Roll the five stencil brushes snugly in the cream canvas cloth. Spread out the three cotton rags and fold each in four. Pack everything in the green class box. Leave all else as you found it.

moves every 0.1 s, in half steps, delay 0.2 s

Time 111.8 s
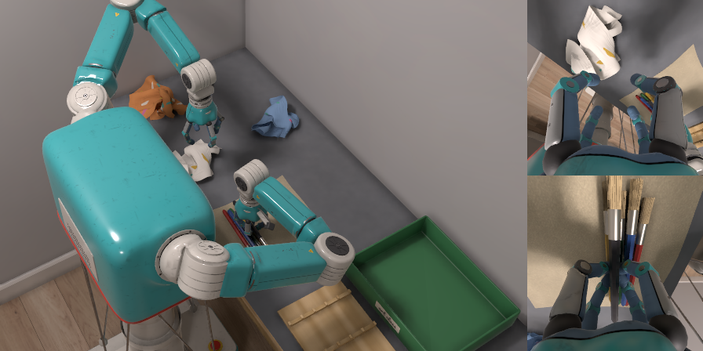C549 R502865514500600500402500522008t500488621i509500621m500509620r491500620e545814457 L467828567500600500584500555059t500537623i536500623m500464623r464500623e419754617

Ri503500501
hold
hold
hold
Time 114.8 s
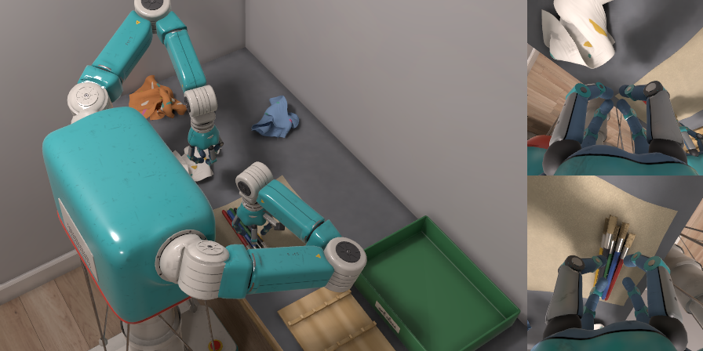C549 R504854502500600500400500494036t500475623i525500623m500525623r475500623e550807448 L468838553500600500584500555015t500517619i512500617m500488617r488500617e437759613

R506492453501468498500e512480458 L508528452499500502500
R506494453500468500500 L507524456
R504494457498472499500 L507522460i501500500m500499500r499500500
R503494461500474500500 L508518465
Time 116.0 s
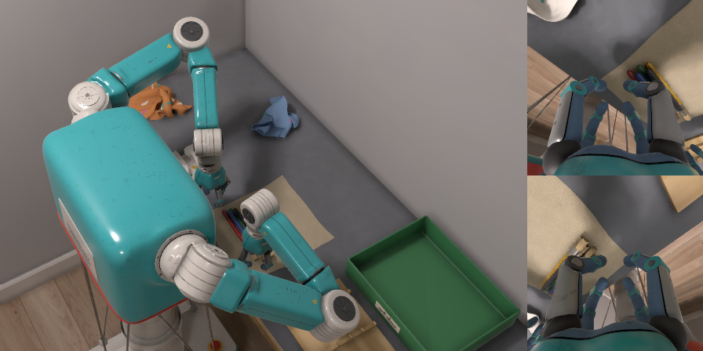C549 R507852481500600500416500445036t500475623i525500623m500525623r475500623e543827426 L473852532500600500584500554036t500524623i525500623m500475623r475500623e460770597

hold
L498498499
R498498499e494496494 Le501496498
Re492488487 L500500500e501492496
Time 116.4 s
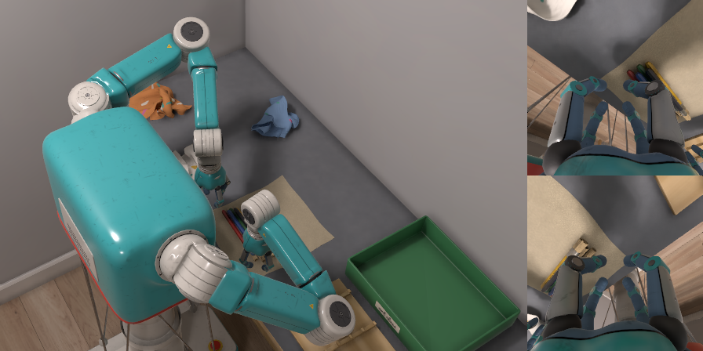C549 R507852480500600500416500445036t500475623i525500623m500525623r475500623e543827426 L473852532500600500584500554036t500524623i525500623m500475623r475500623e460770597

Re489480483 Le503492497
R498500499e488478481 L498500499e503492497
Re488476481 Le501490496
R497498501e487476483 L498498499e501490496
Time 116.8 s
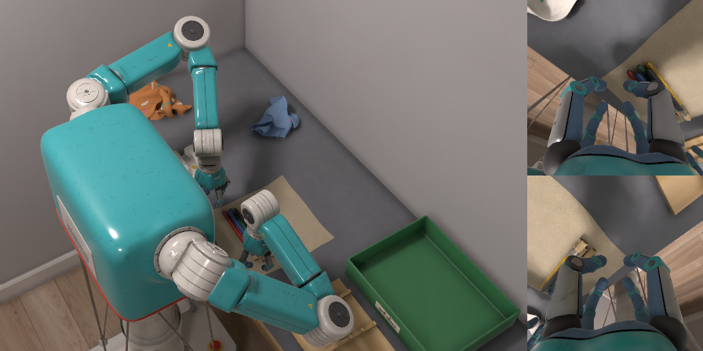C549 R507852480500600500416500445036t500475623i525500623m500525623r475500623e542825424 L473852532500600500584500554036t500524623i525500623m500475623r475500623e460769596

Re488478485 Le501492496
Re491480489 Le501492496
R500496500 L498496499
hold
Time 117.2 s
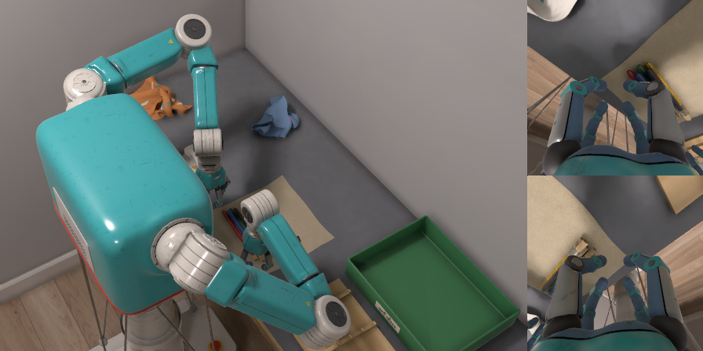C549 R507852481500600500417500445036t500475623i525500623m500525623r475500623e539820420 L473852532500600500584500554036t500524623i525500623m500475623r475500623e461766596

R500496500
L500496500
hold
hold
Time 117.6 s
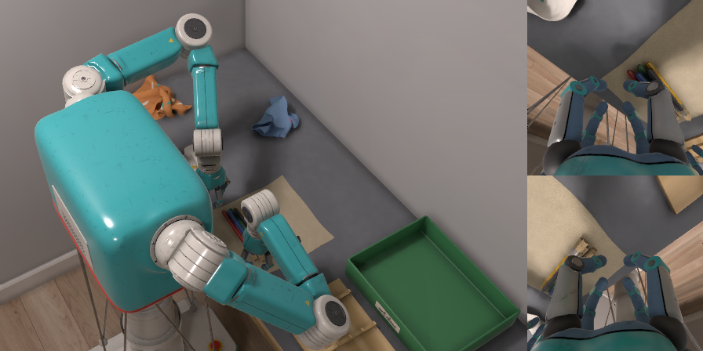C549 R507852481500600500417500445036t500475623i525500623m500525623r475500623e539818420 L473852532500600500584500554036t500524623i525500623m500475623r475500623e461766595

Lt500502500i502500501m500499500r498500501
Lt500511503i515500504m500489503r485500504
Lt500524504i538500502m500472504r462500502
Lt500538502i558500491m500460501r442500491
Lt500536498i550500487m500463497r450500487
Lt500523496
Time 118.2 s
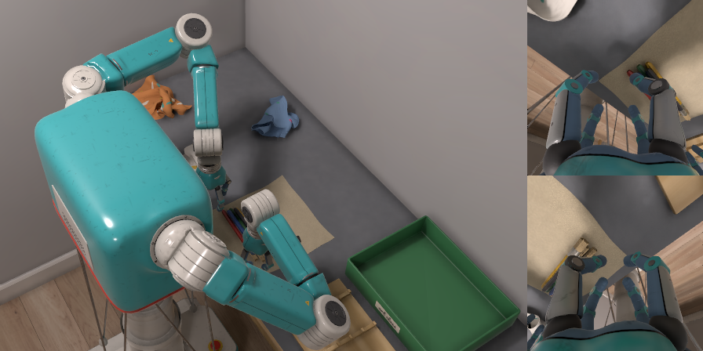C549 R507852481500600500417500445036t500475623i525500623m500525623r475500623e539818420 L473852532500600500584500554084t500549628i559500627m500451628r441500627e461766595

Lt500512496i513500492r487500492
Li508500494r492500494
Lt500502499i507500495m500498499r493500494
Rt500499501i502500501m500501501r498500501 Li506500495r494500495
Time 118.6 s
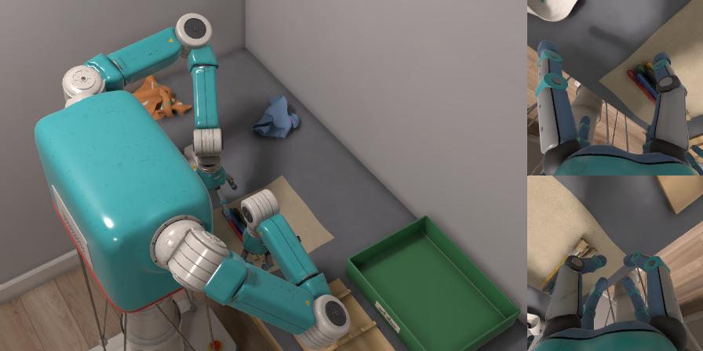C549 R507852481500600500417500445036t500475623i525500623m500525623r475500623e539818420 L473852532500600500584500554126t500573623i590500614m500428624r410500614e461766595

Rt500489503i515500504m500511503r484500504
Rt500474504i538500502m500527504r459500502 Li503500497
Rt500461501i558500492m500539501r440500490 Lr499500499
Rt500464497i550500487m500537497r451500487
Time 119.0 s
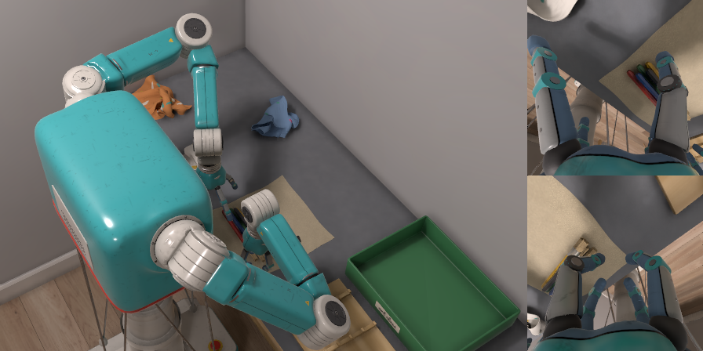C549 R507852481500600500417500445058t500464626i540500627m500535626r459500627e539818420 L473852532500600500584500554126t500573623i594500610m500427623r405500609e461766595

Rr472500488 Li503500497
Rt500490497i514500491r488500492 Li502500498
Ri510500493r493500494
Ri508500493r492500494
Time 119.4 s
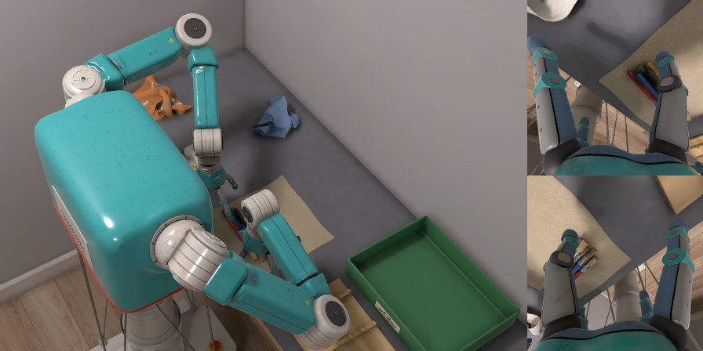C549 R507852481500600500417500445126t500429624i587500616m500570624r412500616e539818420 L473852532500600500584500554126t500573623i594500610m500427623r404500609e461766595

R498498499t500507500m500494500 L498500499t500493500m500507500
R498502499t500512500m500489500e502490494 L498502499t500488500m500512500
R496506499t500511499m500490499e506486496 L499506497t500488500m500511500
R498506499t500509499m500491499e508486496 L499506497t500491500m500511500
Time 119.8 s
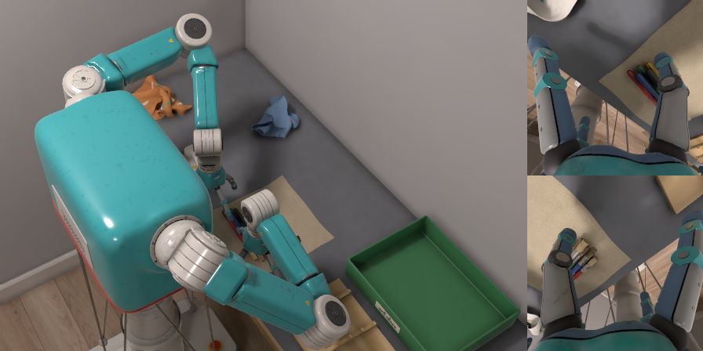C549 R507852481500600500417500445123t500432624i595500609m500568624r405500609e539818420 L473852532500600500584500554124t500569624i594500611m500432624r404500609e461766595

R498506499t500507499m500490499e509488499 L496508499t500493500m500511500
R498506499t500505500m500489500e509488499 L498506499t500495500m500511500
R496506499t500505500m500488500e509488499 L498506499t500495500m500511500
R497506497t500506500m500488500e509488499 L498504499t500494500m500511500
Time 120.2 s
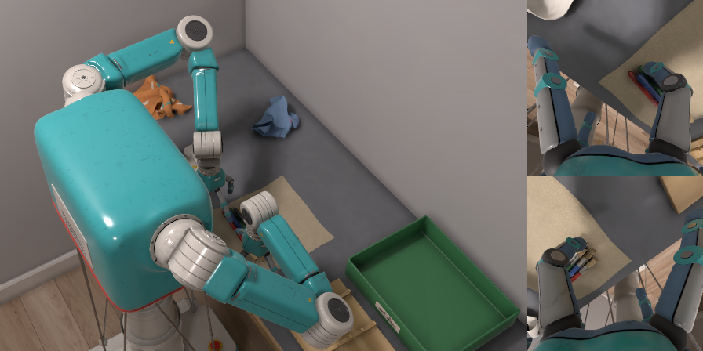C549 R507854481500600500417500445098t500444623i596500608m500555623r404500609e540815419 L473854532500600500584500554097t500556624i594500611m500446624r404500609e461767595

R498506499t500507500m500488500e505492498 L498506499t500493500m500511500
R498506499499500502500t500508500m500488500e501498498 L499506497t500492500m500512500
R498504499t500508500m500488500 L499506497t500492500m500512500
R496506499t500508500m500488500 L496506499t500492500m500512500
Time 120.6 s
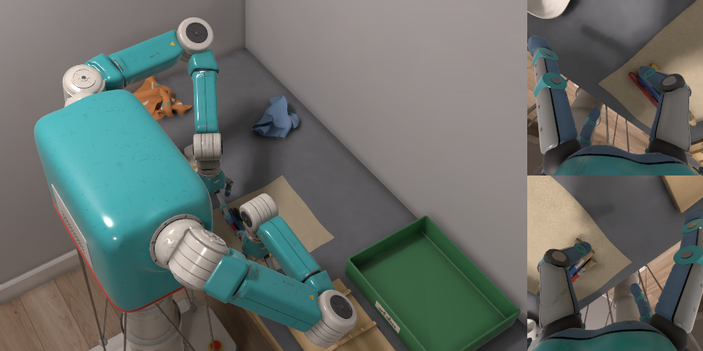C549 R506856480500600500416500445074t500452623i596500608m500540623r404500609e542813419 L473856532500600500584500554074t500548624i594500611m500460624r404500609e462769595

R496506499t500511500m500488500 L496506499t500490499m500513499
R498506499t500512500m500489500 L498506499t500488500m500508500
R498506499t500512500m500495500 L499506497t500488500m500506500
R498506499t500512500m500496500 L499506497t500488500m500504500
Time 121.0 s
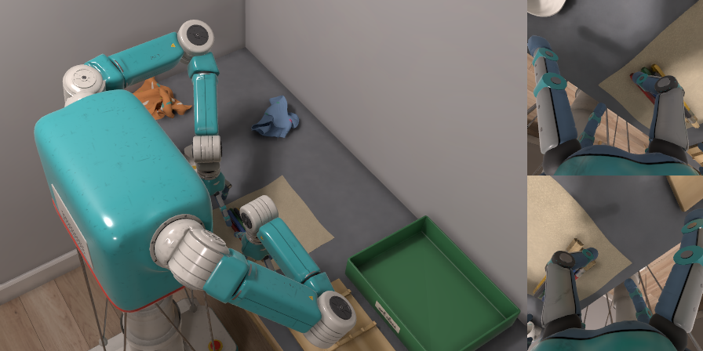C549 R506858480500600500416499445051t500463623i596500608m500527623r404500609e541813419 L472857532500600500584500554052t500538623i594500611m500473623r404500609e462770594

R498504499t500501500m500496499 L498506499t500498499m500505499
R498504499t500507497i499500501m500486494r502500502 L498506499t500492497i501500499m500515495r502500502
R496506499500502500500t500505500i500500501m500499500r500500499 L498506499t500495500i503500498m500501500r499500500
R496506499t500508498m500493497r501500501 L498506499500498500500t500493498i502500498m500507497r501500501
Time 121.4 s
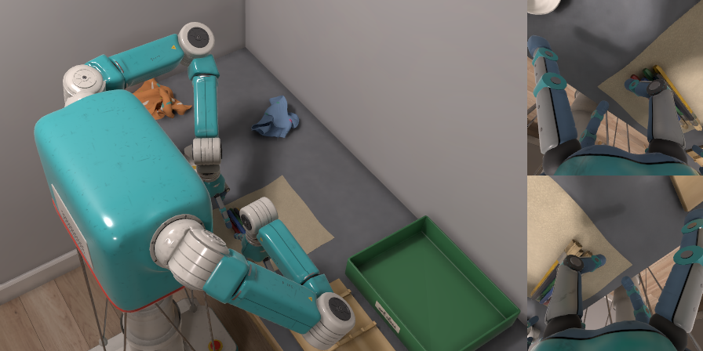C549 R506859480500600500416500445035t500473623i596500608m500521623r404500609e541814418 L472859531500600500584500554035t500527623i594500611m500479623r404500609e462772594

R498506499t500498502m500506503r499500499 L496506499t500502501i503500497m500494502r500500499
R498506499t500500501m500505502 L497506497t500500501r499500499
R498506499t500499501 L499506497i501500499
R498506499 L498506499r497500497
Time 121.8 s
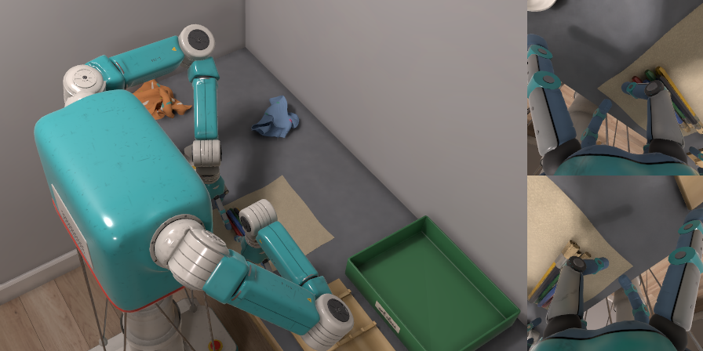C549 R505861480500600500416500446026t500478623i596500609m500518622r405500610e540815418 L472861531500600500583500555026t500522622i596500609m500483622r406500610e462773594

R498506499 L498506499
R498506499 L498506499
R499506497 L498506499r497500497
R499506497 L498506499
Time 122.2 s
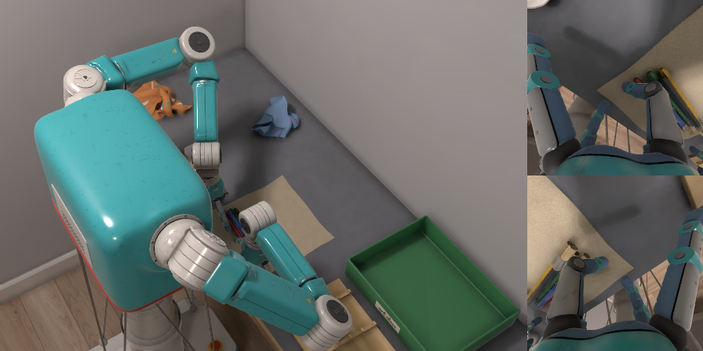C549 R505863480500600500416499446030t500478623i596500609m500521623r405500610e540816418 L472863531500600500583500555029t500522623i596500608m500479623r406500610e462775594

R498506499 L499506497
R498506499 L499506497
R498504499 L498506499
R498504499 L498506499
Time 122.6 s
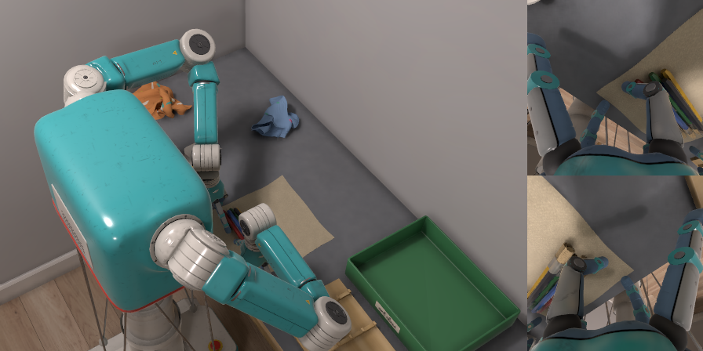C549 R505865480500600500416499446030t500478623i596500609m500522623r405500610e539817417 L472865531500600500583500555029t500521623i596500608m500479623r406500610e462776594

R496506499 L496506499
R496506499 L496506499
R498506499 L498506499501500498500
R498506499 L498506499
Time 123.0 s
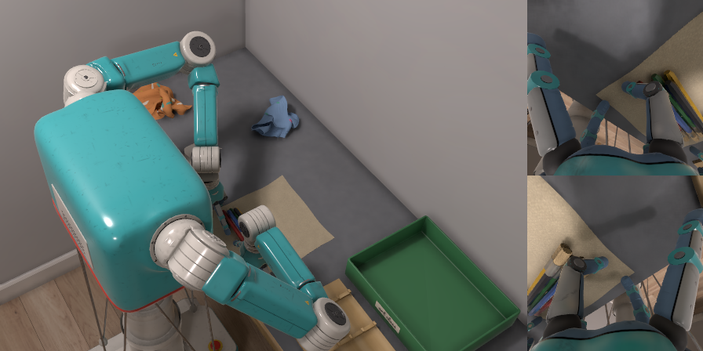C549 R505867480500600500416500446030t500478623i596500609m500522623r405500610e539817417 L471867531500600500583500555029t500521623i596500608m500479623r406500610e462778593

R498504499 L498506499
hold
hold
R498502499 L500504500m500499501
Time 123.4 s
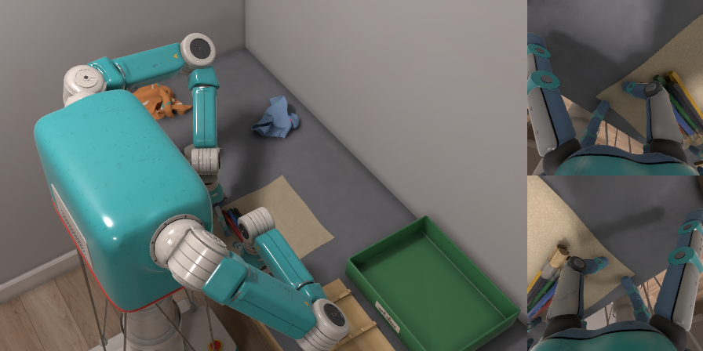C549 R504868480500600500416500446030t500478623i596500609m500522623r405500610e538818416 L471868531501600500584499555029t500522623i596500608m500479623r406500610e462779593

R498504499 L500508500
R496504499 L498510499m500499501
R499506497 L500512500m500498501
hold
L500512500
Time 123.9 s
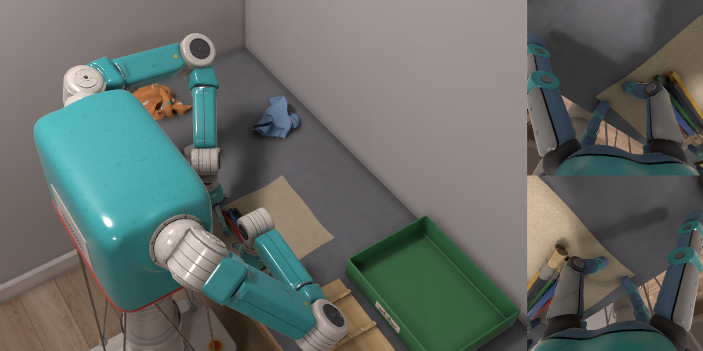C549 R504869480500600500416500446029t500478623i596500609m500521623r405500610e538818416 L471868531501600500584499555029t500522623i596500608m500479622r406500610e462779593

Lt500498500m500502500r498500498
Rt500504499i499500501m500495499r500500499 Lt500495498i496500503m500508498r501500500
Rt500506498i496500503m500492497r503500502 Lt500492497i495500504m500511496r504500503
R498504499i494500505r505500504 L498510499i495500504r505500504
R497502497m500496499r504500503 L496504499t500495499i495500504r504500503e503498499
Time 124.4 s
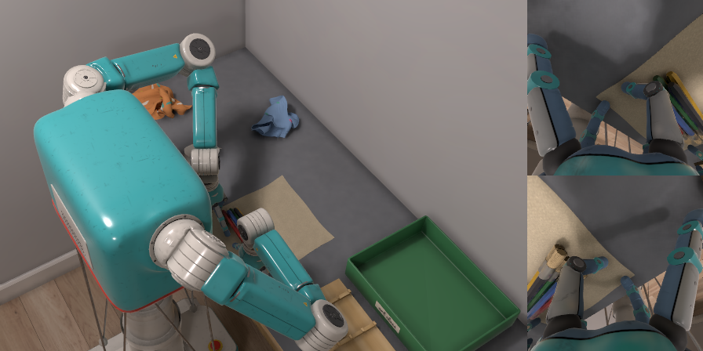C549 R504869479500600500416500445027t500479622i596500609m500520622r406500611e538818416 L471868531501600500584499555025t500520622i594500610m500481621r408500612e462780593

R495498496t500501500i495500504m500500501 L492500497t500498500i495500504m500501500r502500502
Rt500499501m500502502r498500499 L494498498t500501501i494500504m500497502
Ri499500501m500503501r496500497 L496498499t500502502i494500504m500496503r498500499
Ri501500499m500502501r495500496 Lt500502502m500496503r496500497
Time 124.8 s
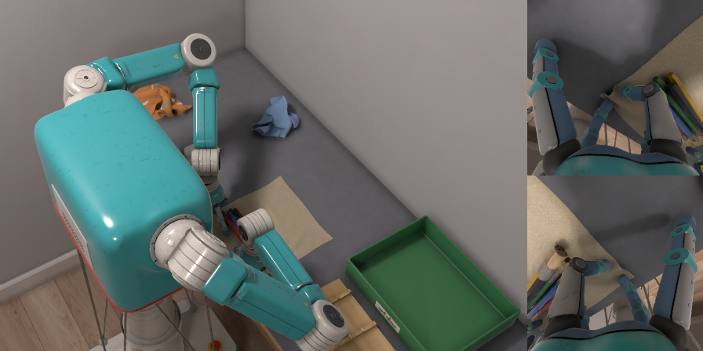C549 R504869479500600500416500446019t500482621i589500614m500515621r414500617e538819416 L471868531501600500584499555013t500515620i589500614m500489619r414500617e462779593

R500498500i503500497m500502501r496500496 Li501500500m500497502r496500497
Rt500499501i504500497r497500498 Li503500498r496500497
Rt500501500m500499500 Lt500500501i505500496m500500501r495500496
R500498500t500507497m500489495r501500501 L499500502t500493498i503500498m500509496
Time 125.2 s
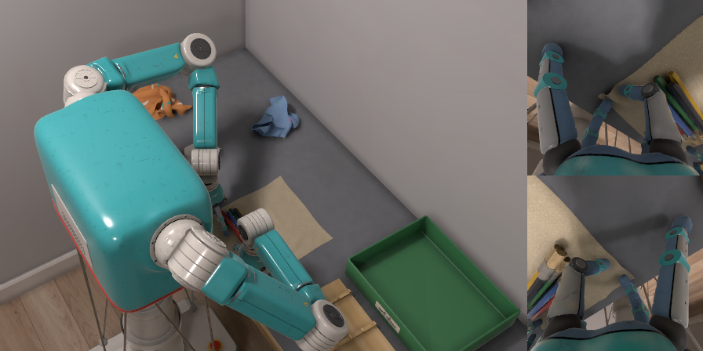C549 R504869479500600500416500446021t500482622i588500615m500516622r409500613e538819416 L471868531501600500584499555017t500516621i586500617m500486621r412500616e462779593

R502498501t500515493i500500499m500479488r503500502 L501500503t500486493i499500501m500520489r499500499
R503498503t500519489i497500503m500475482r504500503 L503500503t500482489i494500504m500525483r502500501
R503498503t500514492i495500504m500482487r505500504 L504498501t500486491i494500504m500518487r503500502
R503498503502500501500t500492506i506500495m500512509r493500494 L504498501t500488493i495500503r503500502
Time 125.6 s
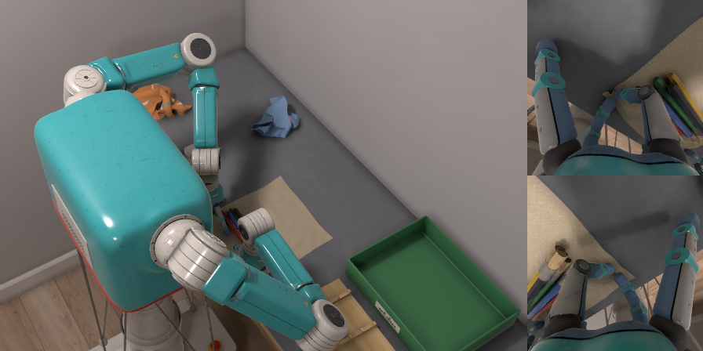C549 R505869480500600500416499446000t500492618i591500613m500503615r410500614e538819416 L472868531501600500584499555000t500508618i588500615m500495617r411500614e462779593

R504498501t500494506m500510509 L503498503i495500503
R504498501t500497505m500508508 L503498503t500487492m500517488
R503498503t500503502m500501503r496500496 L504498501i496500502m500518488r499500499
R503498503t500505501m500497501 L504498501t500486491m500519487
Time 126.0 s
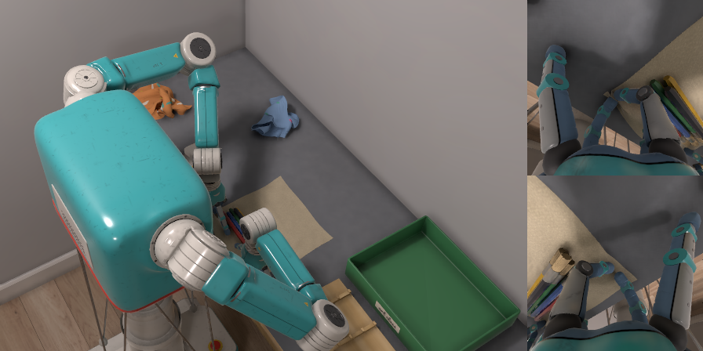C549 R505869480499600500416500446007t500489622i593500611m500509621r407500612e538818416 L473868532501600500584499555000t500507619i581500619m500495617r417500619e462779593

R504500501t500507501m500496501 L504498501i498500501
R506500502m500495500 L505498504t500485490i497500501m500520486
R506502502t500505500m500495500 L505498504
R504502501t500505498m500494497 Lm500520485
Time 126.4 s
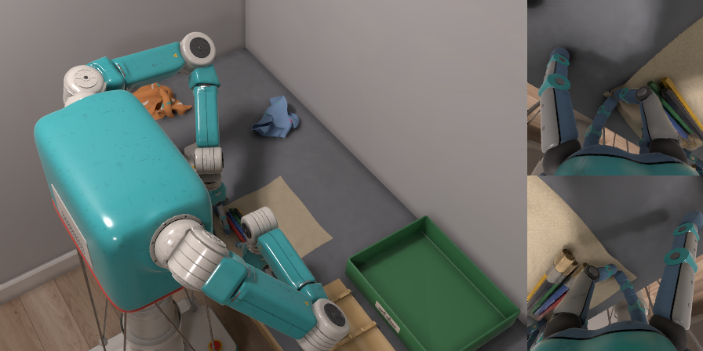C549 R506869481499600500416500446000t500495624i594500610m500508624r407500612e538818416 L473868532500600500583499555000t500507620i578500621m500495618r419500620e462778593

Rt500512492i500500499m500481488r498500498 Lt500484489i498500501
Rt500519486i497500502m500472479r501500501
Rt500522483i495500504m500468473r503500503
Rt500521484i498500502m500469474
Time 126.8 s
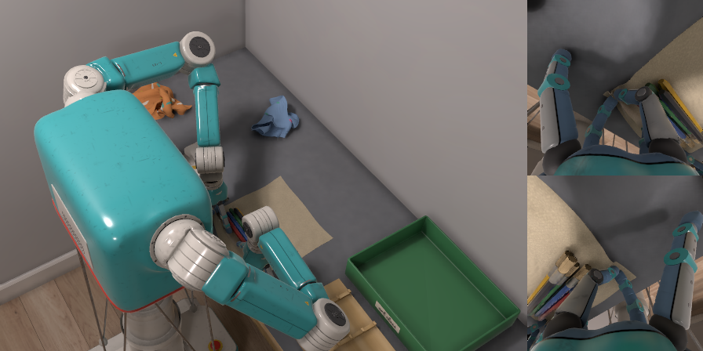C549 R507869481499600500416500446000t500499623i593500611m500506624r408500612e538818416 L474868533500600500583499555000t500507620i576500621m500496619r420500620e462778594

R500498500t500511490i502500498m500478483r501500500
R500496500t500491500i506500495m500499495r496500496
R498494499t500478502i507500494m500514499r493500494
R499490497t500484501i506500495m500517501 Lm500521484
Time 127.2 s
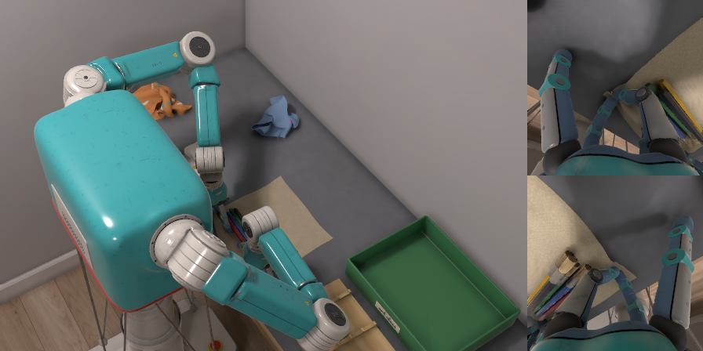C549 R507869481499600500416500446000t500498622i589500614m500506623r411500615e538817417 L474868533500600500583499555000t500507620i576500622m500495619r420500620e462778594

R497490497t500487501
R497492497
R494494498t500497500r499500499
R494494498
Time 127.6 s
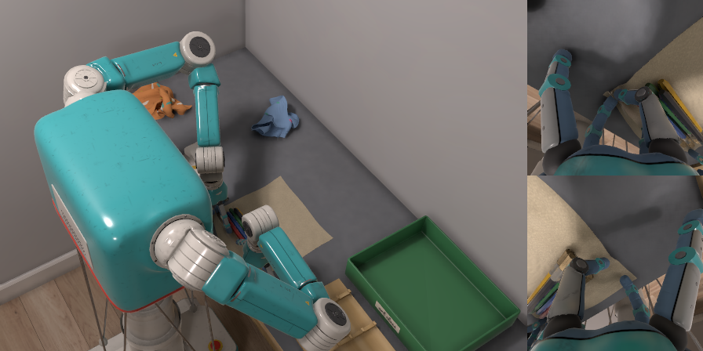C549 R507867481499600500416500446028t500479623i596500609m500520623r405500609e539817417 L474868533500600500583499555000t500507620i576500622m500496619r420500620e462778594

R493496495
R493498495
R493500495
R493500495
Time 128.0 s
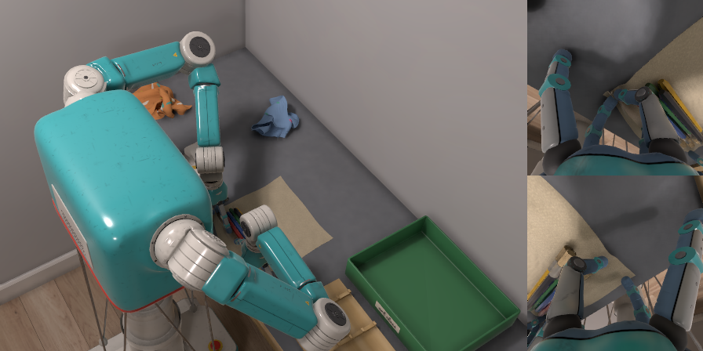C549 R505867480499600500416500446031t500477623i596500609m500522623r404500608e539817417 L474868533500600500583499555000t500507620i576500622m500496619r420500620e462778593

R493500495
R493498495
hold
R499498497
